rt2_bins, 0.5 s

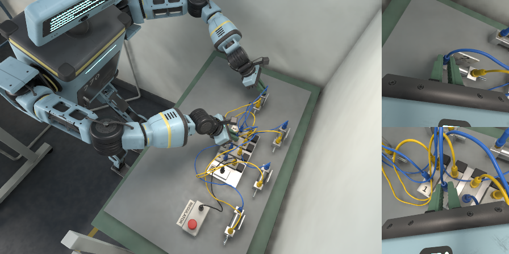R 709 66 82, 53 43 -73, 64 -77 1, 11. L 724 354 77, 68 12 -73, 17 -98 0, 11. Base. Camera 798 -427 939, -27 44 -86, 87 49 -1

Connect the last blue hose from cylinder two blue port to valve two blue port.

0 125 127 108 125 132 127 255 132 129 144 129 122 129 254 128 128 128
